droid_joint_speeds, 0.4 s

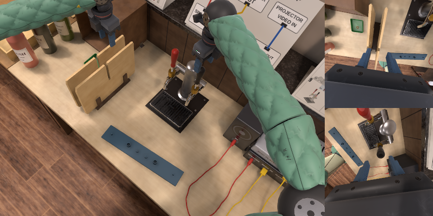R joints -41 142 48 86 127 -87 155, 829 -308 372, 0 0 -100, 85 -53 0, 55. L joints 110 25 -89 81 -74 102 -151, 854 51 340, 0 0 -100, -47 -88 0, 44. Torso joints 572. Base. Camera 269 -274 1073, 45 7 -89, 27 -96 6

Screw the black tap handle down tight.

[0.27, -0.21, -0.02, 0.44, 0.01, -0.03, 0.21, 0.50, 0.00, 0.00, 0.00, -0.01, 0.00, 0.00, 0.00, 0.60, -0.003, 0.000, 0.000, 0.000]
